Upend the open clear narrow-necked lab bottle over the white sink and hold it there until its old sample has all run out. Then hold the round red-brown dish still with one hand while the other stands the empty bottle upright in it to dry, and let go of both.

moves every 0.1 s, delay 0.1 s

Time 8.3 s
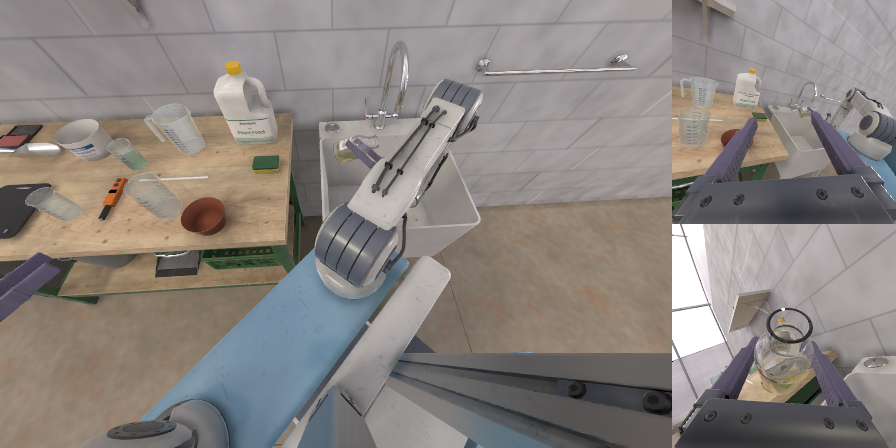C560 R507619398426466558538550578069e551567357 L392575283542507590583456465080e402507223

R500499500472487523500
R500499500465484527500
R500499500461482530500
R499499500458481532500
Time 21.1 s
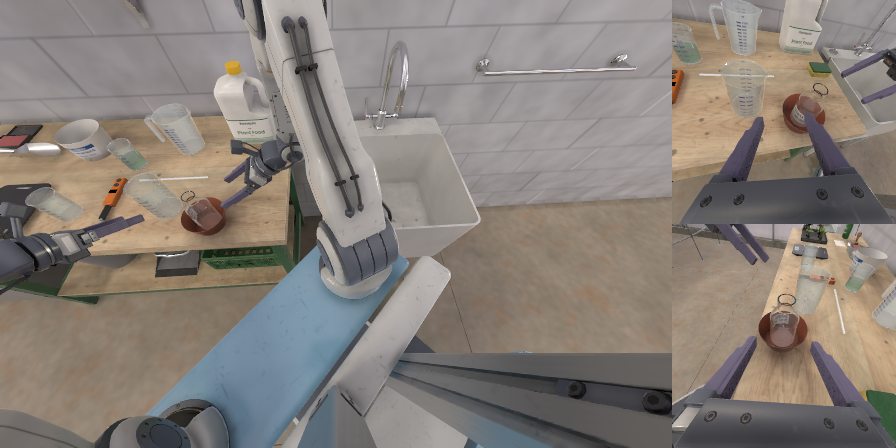C560 R417625351418556488486500599080e478518340 L367619327526557578595471490059e389525254

hold
hold
hold
hold
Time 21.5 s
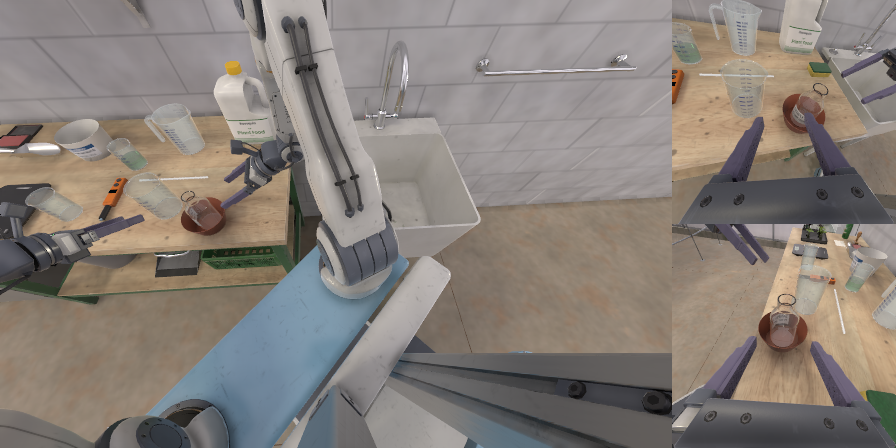C560 R417625351418556488486500599080e478518340 L367619327526557578595471490059e389525254

hold
hold
hold
hold
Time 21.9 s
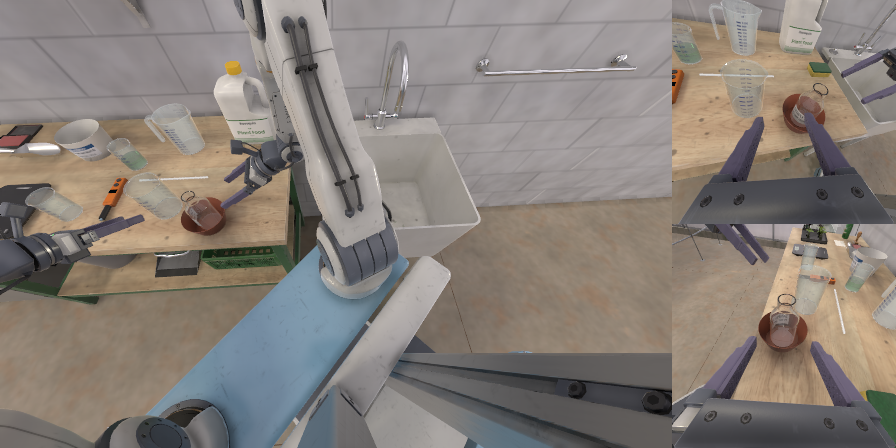C560 R417625351418556488486500599080e478518340 L367619327526557578595471490059e389525254

done
